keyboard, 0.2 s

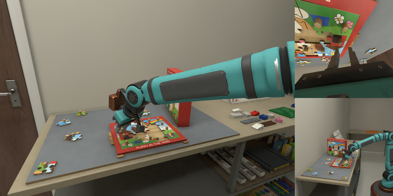R -110 337 599, -41 82 40, -69 0 -72, 28. Camera 400, 0 31 95, 100 -1 0

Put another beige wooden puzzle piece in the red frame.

> a44 r1 w19 k1 e1 l1
